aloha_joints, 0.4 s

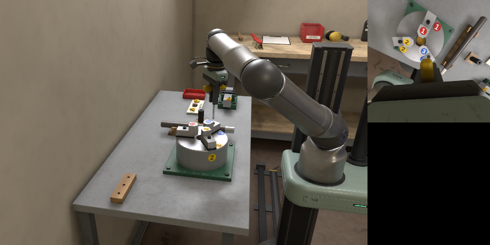R joints 43 56 -107 112 54 91 75, -85 -389 233, 1 -1 -100, -82 -57 0, 17. Torso joints 417. Base. Camera 1021 -273 677, -88 -18 -44, -20 98 0
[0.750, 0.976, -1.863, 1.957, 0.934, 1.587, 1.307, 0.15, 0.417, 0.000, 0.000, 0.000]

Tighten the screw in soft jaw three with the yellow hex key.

[0.691, 0.760, -1.737, 1.952, 0.769, 1.424, 0.534, 0.00, 0.419, 0.000, 0.000, 0.000]
